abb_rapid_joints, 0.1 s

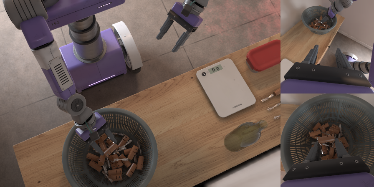R joints -13 60 -23 80 65 12 101, 678 -118 104, 58 20 -79, 33 -94 0, 49. L joints -34 49 -82 103 77 90 45, 484 199 287, 28 -69 -67, -93 -38 0, 58. Torso joints 257. Camera 894 -96 1168, -30 15 -94, 41 91 1
T_ROB_R: MoveAbsJ [-13.3,60.5,-23.4,80.1,65.3,12.3,100.8], vmax, fine, tool0;
T_ROB_R: g_MoveTo 49.4;
T_ROB_L: MoveAbsJ [-34.2,48.7,-82.0,102.9,76.9,90.1,45.2], vmax, fine, tool0;
T_ROB_L: g_MoveTo 57.5;
Set_torso [256.7];

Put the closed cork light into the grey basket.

T_ROB_R: MoveAbsJ [-11.7,65.6,-22.3,75.9,66.7,10.4,101.4], vmax, fine, tool0;
T_ROB_R: g_MoveTo 39.7;
